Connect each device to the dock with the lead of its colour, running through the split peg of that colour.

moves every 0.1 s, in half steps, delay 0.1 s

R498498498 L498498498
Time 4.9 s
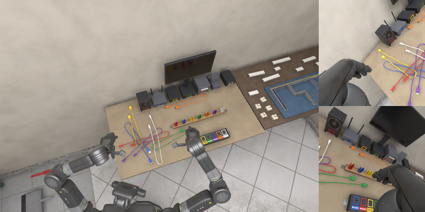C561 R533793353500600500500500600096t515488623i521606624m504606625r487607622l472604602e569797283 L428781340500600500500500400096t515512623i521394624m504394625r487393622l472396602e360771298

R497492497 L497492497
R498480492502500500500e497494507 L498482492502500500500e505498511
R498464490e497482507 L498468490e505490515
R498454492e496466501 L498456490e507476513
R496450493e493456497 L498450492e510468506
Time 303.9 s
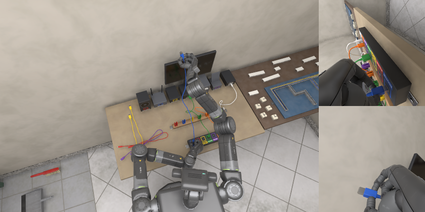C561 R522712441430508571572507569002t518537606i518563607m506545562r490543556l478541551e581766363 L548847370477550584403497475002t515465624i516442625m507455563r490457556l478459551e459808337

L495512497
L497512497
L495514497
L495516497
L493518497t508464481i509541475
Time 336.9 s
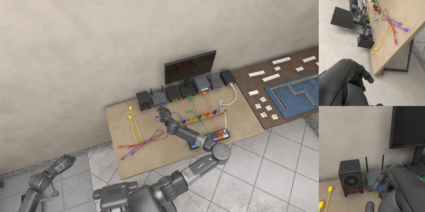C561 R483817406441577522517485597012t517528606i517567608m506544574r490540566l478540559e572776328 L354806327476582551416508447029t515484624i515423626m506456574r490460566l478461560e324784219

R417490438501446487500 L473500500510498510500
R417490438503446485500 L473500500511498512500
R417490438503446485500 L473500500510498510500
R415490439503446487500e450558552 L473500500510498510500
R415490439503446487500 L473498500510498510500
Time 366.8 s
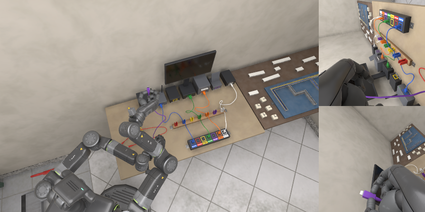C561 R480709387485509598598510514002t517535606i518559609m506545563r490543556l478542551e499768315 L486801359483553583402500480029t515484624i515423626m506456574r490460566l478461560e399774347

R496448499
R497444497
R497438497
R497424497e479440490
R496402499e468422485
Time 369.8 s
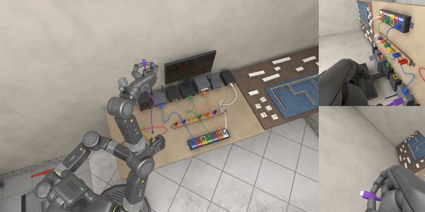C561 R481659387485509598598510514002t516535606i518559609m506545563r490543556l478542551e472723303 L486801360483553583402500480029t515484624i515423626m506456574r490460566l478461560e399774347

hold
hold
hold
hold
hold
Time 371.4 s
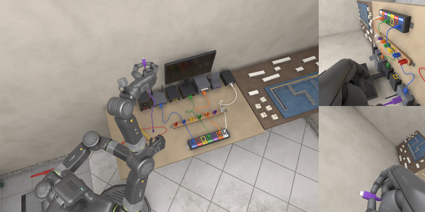C561 R481659387485509598598510514002t516535606i518558609m506545563r490543556l478542551e472723303 L486801360483553583402500480029t515484624i515423626m506456574r490460566l478461560e399774347

hold
hold
hold
hold
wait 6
L490512519498498498500t500495500i500505500
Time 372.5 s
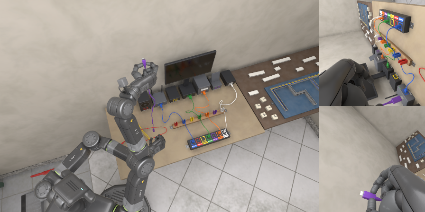C561 R481659387485509598598510514002t516535606i518558609m506545563r490543556l478542551e472723303 L486801360483553583402500480029t515484624i515423626m506456574r490460566l478461560e399774347

L482528539496498499500t500494500
L476536560496498499500i500506500
L476536567496498499500t500498500i500503499
L478526560t501489498i501512497m500500498r500500498l501500498
L485514544t500499500i500502500m501500500r500500499l501500500
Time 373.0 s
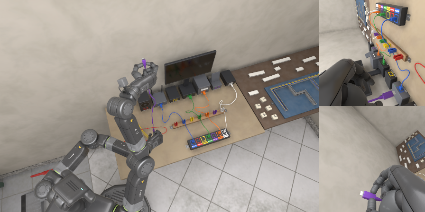C561 R481659387485509598598510514002t516535606i518558609m506545563r490543556l478542551e472723303 L482808371482556581402500478021t515478624i516429626m506456574r490460566l478461560e393779351

R497496495 L493504522t500491498i500509498m500500499r500500498l500500499
Lt499504501i499495501m500500501r500500501l500500501
hold
hold
hold
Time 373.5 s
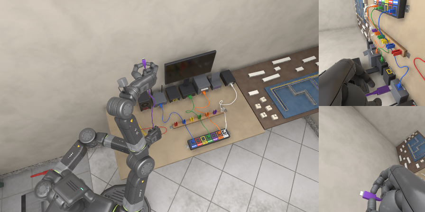C561 R481659387485509598598510514002t516535606i518558609m506545563r490543556l478542551e472723303 L481811377482556581402500478015t515475624i515432625m506457574r490460566l479461559e390780353

hold
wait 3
Lt501498500i500499500
L496496501t501494500i500504500
Lt500494500
Lt500495500
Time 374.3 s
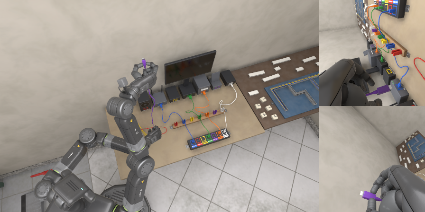C561 R481659387485509598598510514002t515535606i518558609m506545563r490543556l478542551e472723303 L480811377482556581402500478014t515473624i515432625m506457574r490460566l479461560e390780353

Lt500496500i500504500
Lt500496500i500504500
Lt500496500i500504500
Lt500496500i500504500
Lt500496500i500504500
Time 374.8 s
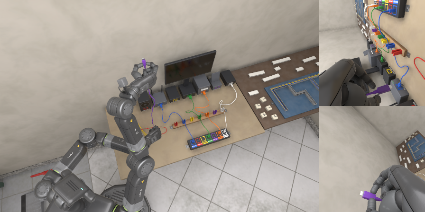C561 R481659387485509598598510514002t515535606i518558609m506545563r490543556l478542551e472723303 L480811377482556581402500478005t515467624i516438625m506457574r490460566l479461560e390780353

Lt499496500i500504500
Lt499495500i500504500
Lt500495500i501504500
Lt500495500i500505500
Lt500497499i500503499
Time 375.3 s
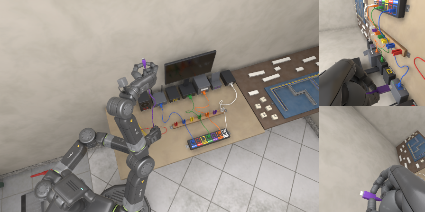C561 R481659387485509598598510514002t515535606i518558609m506545563r490543556l478542551e472723303 L480811377482556581402500478000t515461625i516442626m506457574r490460566l479461560e390780353

Lt501490497i502510497m500500498r500500498l500500498
Lt502484494i503515494m500500497r500500497
Lt502483494i503517494m500500497l501500497
Li502516494m500500497r500500497
Lm500500497r500500497l501499498
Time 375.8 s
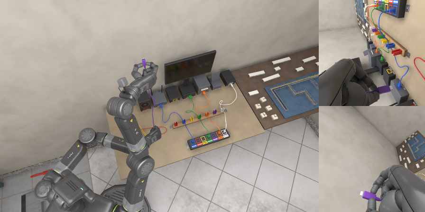C561 R481659387485509598598510514002t515535606i518558609m506545563r490543556l478542551e472723303 L480811377482556581402500478000t515460625i517444626m506456571r490460563l479461557e390780353

Lm500500497l501500498
Lm500500497r500500497l500500498
hold
Lm500500497r500499497l500500498
hold
Lm500500497r500499498l500499498
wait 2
Lm500499499r499499499l500499499
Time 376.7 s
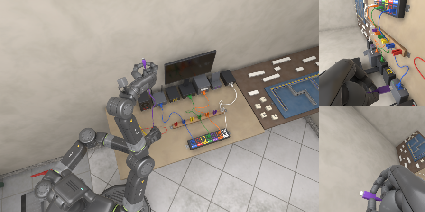C561 R481659387485509598598510514002t515535606i518558609m506545563r490543556l478542551e472723303 L480811377482556581402500478000t515460625i516444626m507456564r490459557l478459552e390780353

hold
hold
Lr500499499
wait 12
Rt503514493
hold
hold
hold
hold
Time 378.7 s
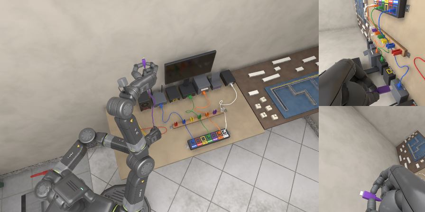C561 R481659387485509598598510514002t516535606i518558609m506545563r490543556l478542551e472723303 L480811377482556581402500478000t515460625i516444626m507455563r490457556l478458551e390780353

hold
hold
hold
hold
hold
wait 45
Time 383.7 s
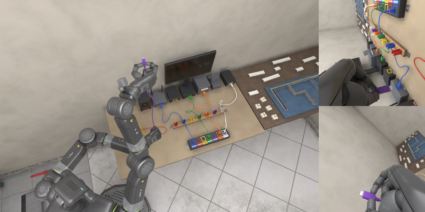C561 R481659387485509598598510514002t516535607i518558609m506545563r490543556l478542551e472723303 L480811377482556581402500478000t515460625i516444626m507455563r490457556l478458551e390780353

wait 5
B500496502
B501491505
B501486509
L503498497500502502500 B502482512
B502477514
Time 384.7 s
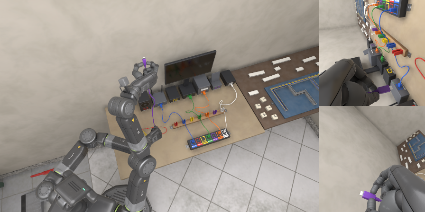C561 R482659388483509598598510516002t516535607i518558609m506545563r490543556l478542551e475723304 L482811378480556580403500476000t515460625i516444626m507455563r490457556l478458551e391780353

L500498498500500500500 B503472517
B503467520
B504464523
B504460525
B505455528
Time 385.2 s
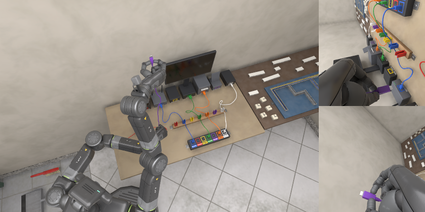C561 R489659390476509597597510523002t516535607i518558609m506545563r490543556l478542551e486723305 L489811380475556579405499470000t515460625i516444626m507455563r490457556l478458551e400780349

B505452530
B505448532
Rt501514493 B506445534
B507442536
B507441537
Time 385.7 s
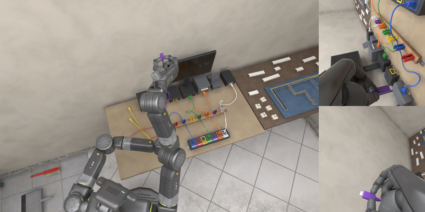C561 R499659394465509593593510534002t516535607i518558609m506545563r490543556l478542551e507723310 L501810385466556575409499459000t515460625i516444626m507455563r490457556l478458551e416780344

B507439538
B507437539
B507435540
B508434541
B508434541
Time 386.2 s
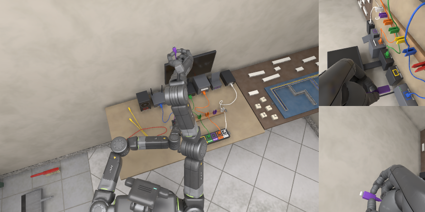C561 R512659402452509587587510548002t516535607i518558609m506545563r490543556l478542551e531723320 L515811393455556570416499446000t515460625i516444626m507455563r490457556l478458551e436780340

B508434542
B508433542
B508433541
B508435540
B508435541
